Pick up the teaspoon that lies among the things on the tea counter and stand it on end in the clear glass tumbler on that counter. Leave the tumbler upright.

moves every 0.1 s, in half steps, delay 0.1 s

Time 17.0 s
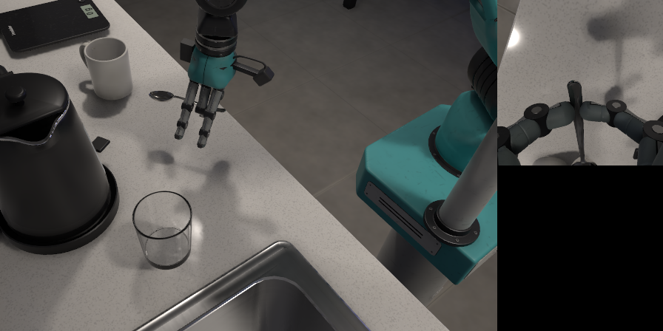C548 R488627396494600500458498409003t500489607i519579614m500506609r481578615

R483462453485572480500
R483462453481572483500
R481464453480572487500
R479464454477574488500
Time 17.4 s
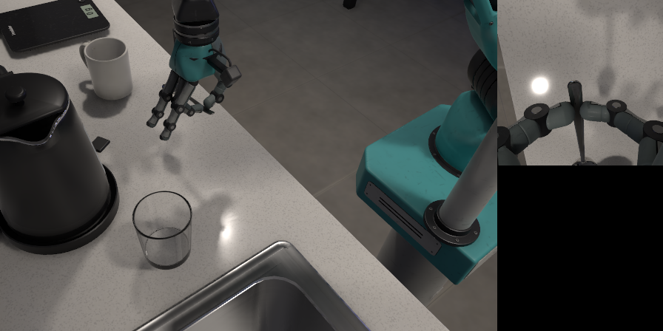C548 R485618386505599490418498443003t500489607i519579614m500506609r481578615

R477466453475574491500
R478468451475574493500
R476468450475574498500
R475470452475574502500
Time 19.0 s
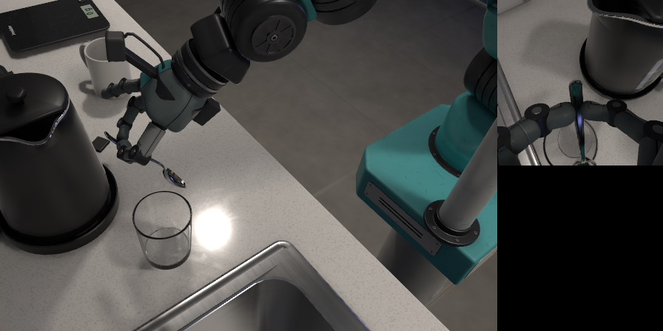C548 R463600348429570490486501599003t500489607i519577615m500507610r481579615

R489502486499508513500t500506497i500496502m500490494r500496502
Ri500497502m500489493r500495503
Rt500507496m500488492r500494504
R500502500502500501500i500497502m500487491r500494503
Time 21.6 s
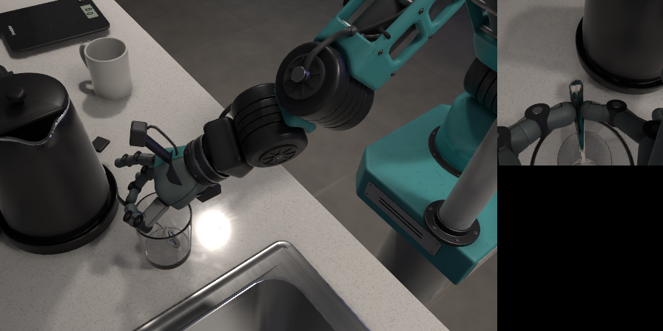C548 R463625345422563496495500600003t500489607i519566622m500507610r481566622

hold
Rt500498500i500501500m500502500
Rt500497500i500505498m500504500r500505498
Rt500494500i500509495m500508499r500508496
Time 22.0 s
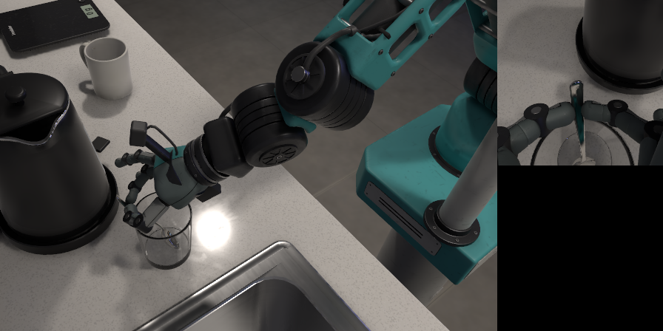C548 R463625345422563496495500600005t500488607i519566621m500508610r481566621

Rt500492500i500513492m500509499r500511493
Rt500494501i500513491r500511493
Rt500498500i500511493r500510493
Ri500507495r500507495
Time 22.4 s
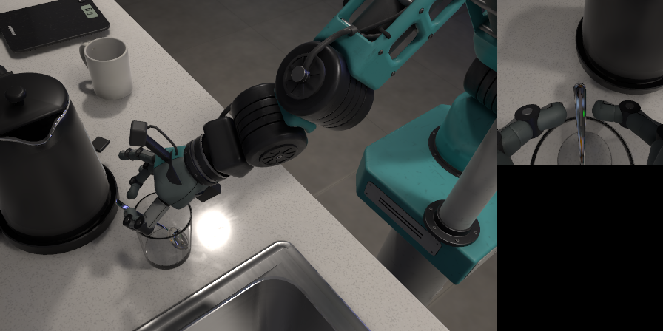C548 R463625345422563496495500600018t500483607i519576616m500515609r481575616

Ri500504497r500505496
R506492501
R517476501t500500501r500502498
R526456500i500501499
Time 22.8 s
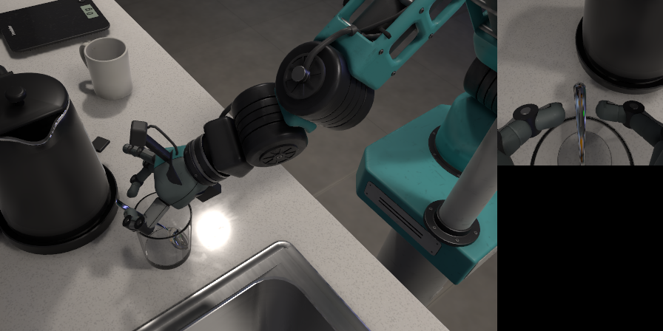C548 R463624345423563496495500600021t500482607i519585609m500518609r481585610

R533440499r500501499
R539432502
R540426502
R536430503
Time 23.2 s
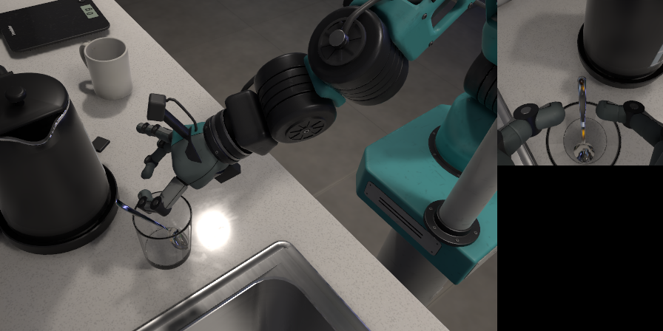C548 R470613345422563496495501600021t500481608i519586609m500518609r481586609

R530440500
R520458500
hold
hold
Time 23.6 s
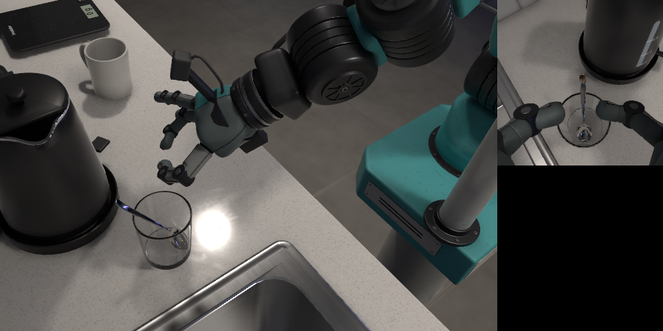C548 R476600346422563496495501600021t500481608i519586609m500518609r481586608

R500500500
hold
hold
hold
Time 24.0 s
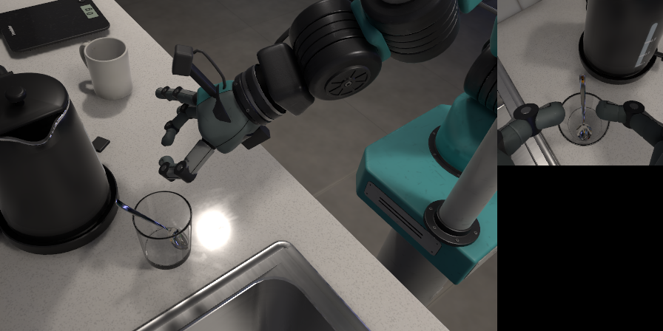C548 R477600346422563496495501600021t500481608i519586609m500518609r481586608

hold
hold
hold
hold
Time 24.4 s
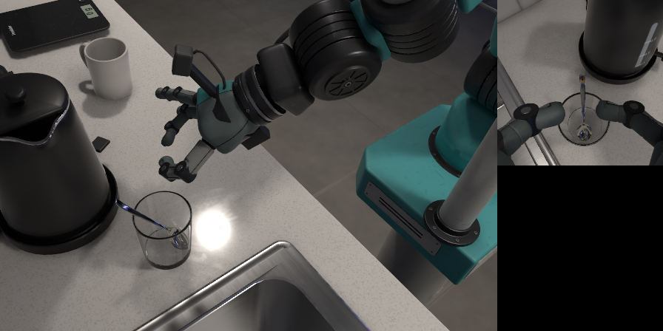C548 R477600346423563496495501600021t500481608i519586609m500518609r481586608

hold
hold
hold
hold
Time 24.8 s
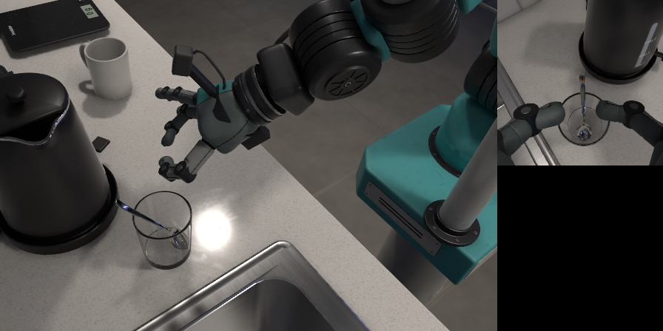C548 R477600346423563496495501600021t500481608i519586609m500518609r481586608

done
